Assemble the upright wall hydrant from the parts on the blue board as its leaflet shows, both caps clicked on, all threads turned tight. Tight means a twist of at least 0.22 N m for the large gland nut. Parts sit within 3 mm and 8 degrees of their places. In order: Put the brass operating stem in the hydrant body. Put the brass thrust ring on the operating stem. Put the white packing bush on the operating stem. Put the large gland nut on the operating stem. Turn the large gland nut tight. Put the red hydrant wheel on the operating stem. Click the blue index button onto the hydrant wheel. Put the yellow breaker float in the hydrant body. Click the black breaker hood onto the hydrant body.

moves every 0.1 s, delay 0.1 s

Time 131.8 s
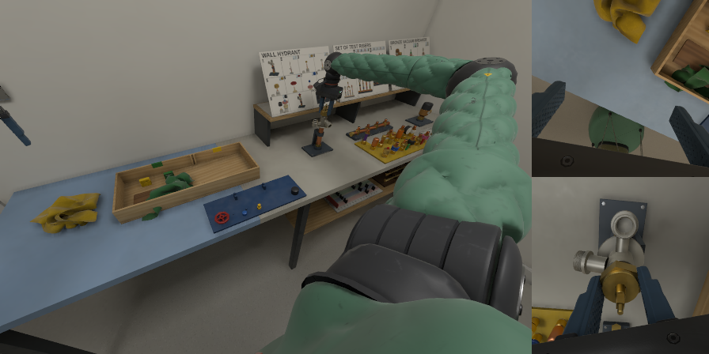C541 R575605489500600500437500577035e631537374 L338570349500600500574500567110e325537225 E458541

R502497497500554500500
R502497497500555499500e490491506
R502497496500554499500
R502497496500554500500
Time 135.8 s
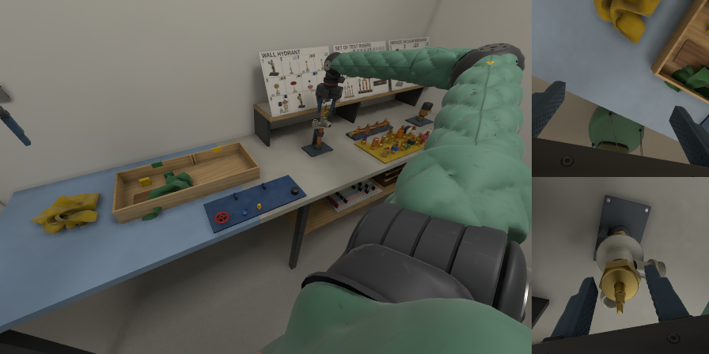C541 R575605489500600500586500449050e629531374 L338570349500600500574500567110e325537225 E458541

R501497497500445500500
R501497497500446500500
R501498497500447500500
R501497497500447500500
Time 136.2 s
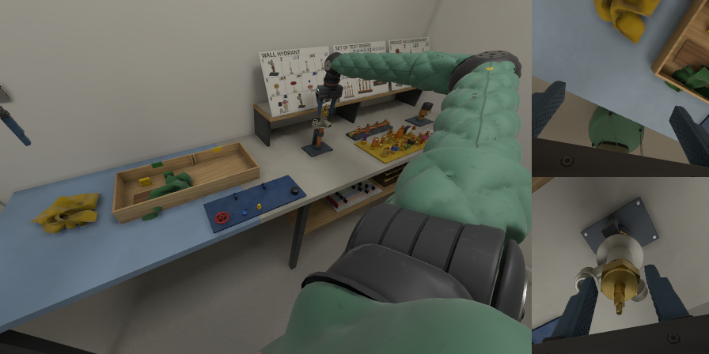C541 R575605489500600500596500528050e630534374 L338570349500600500574500567110e325537225 E458541

R501497497500446500500
R501497497500445500500
R501497497500446500500
R501497497500446500500
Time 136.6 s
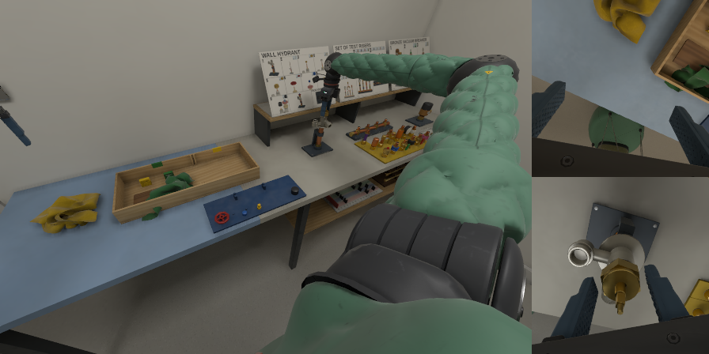C541 R575605489500600500547500588050e630536374 L338570349500600500574500567110e325537225 E458541

R501497497501445500500
R501498497501445500500
R501498497500447500500
R501497497500446500500
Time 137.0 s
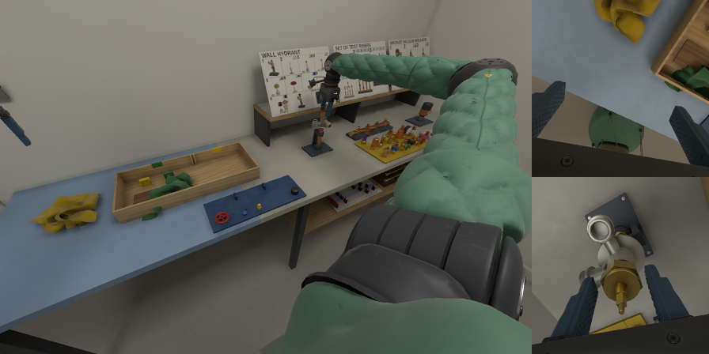C541 R575605489500600500469500595050e631538374 L338570349500600500574500567110e325537225 E458541

R501497498500447500500
R501498497500445500500
R501498497500450500500
R501498497501469500500
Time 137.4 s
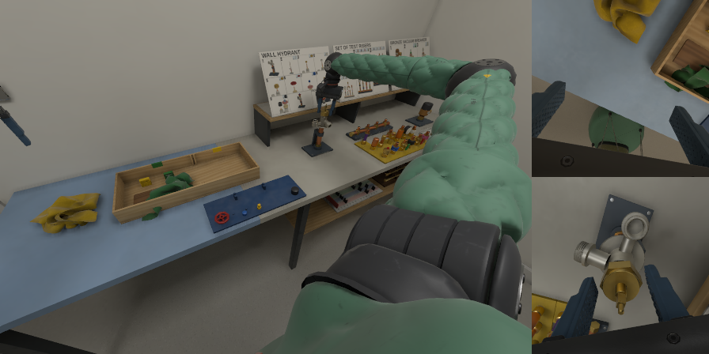C541 R575605489500600499410500543050e631538374 L338570349500600500574500567110e325537225 E458541

R501497498501489500500
hold
hold
R500497497500500500460
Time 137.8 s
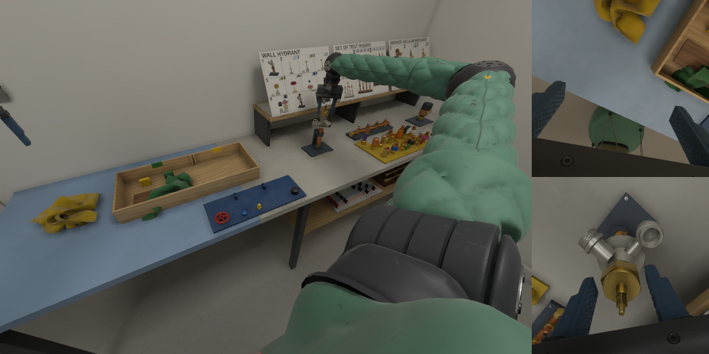C541 R575605489500600500401500516050e631538374 L338570349500600500574500567110e325537225 E458541

R501497497500500500460
R501497497500500500460
R501497497500500500490
R501497497500504500490
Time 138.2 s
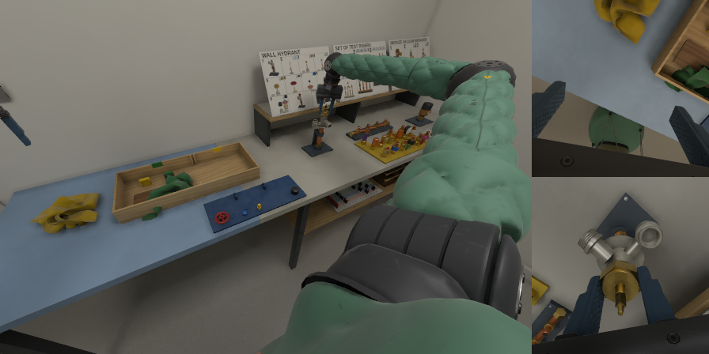C541 R575605489500600500401500516035e631538374 L338570349500600500574500567110e325537225 E458541

R501497497500523500490
R501497497500543500500
R501497497500552500500
R501497497500554500500
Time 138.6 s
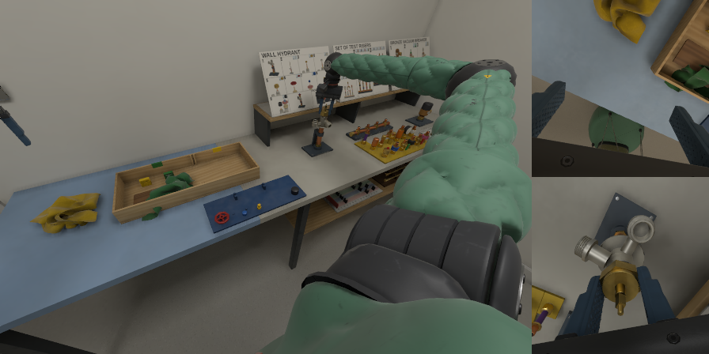C541 R575605489500600500412500547035e631538374 L338570349500600500574500567110e325537225 E458541

R502497497500554500500
R502497497500555500500e490492507
R502497496500555500500
R502497496500553500500
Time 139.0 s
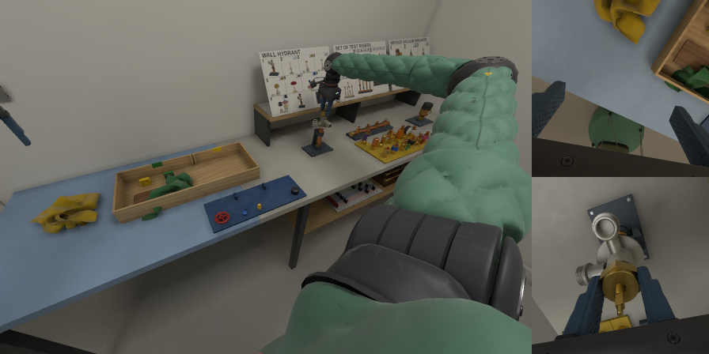C541 R575605489500600500473500596035e631537374 L338570349500600500574500567110e325537225 E458541

R502497496500554500500
R501497496500554500500
R501497496500554500500
R501497496500554500500
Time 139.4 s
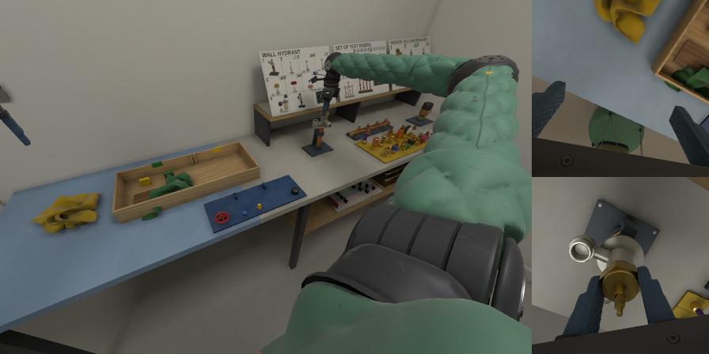C541 R575605489500600500550500586035e630536374 L338570349500600500574500567110e325537224 E458541

R502497496500555500500
R502497496500554500500
R502497495500555500500
R501497495500554500500
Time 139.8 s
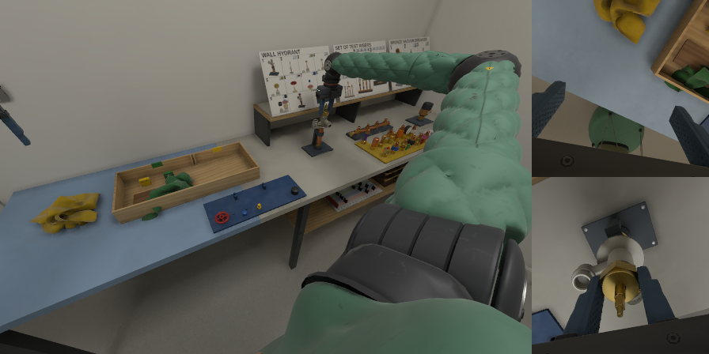C541 R575605489500600500597500523035e630533374 L338570349500600500574500567110e325537224 E458541

R501497495500555500500
R501497495500554500500
R501497495500555500500
R501497496500554500500
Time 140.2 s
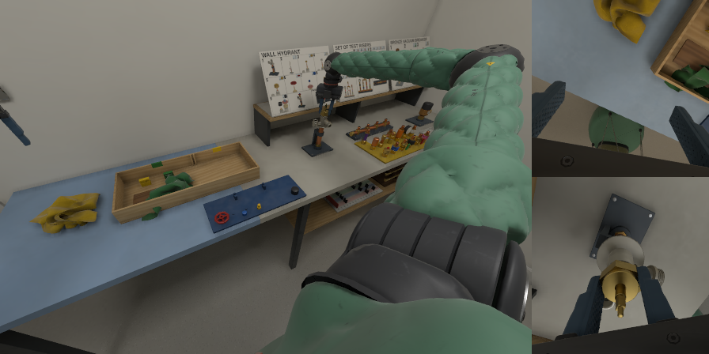C541 R575605489500600500584500446035e629531374 L338569349500600500574500567110e325537224 E458541

R501497496500554500500
R501497496500554500500e485483507
R501497496500554500500e485483507
R501497496500554500500e485483507
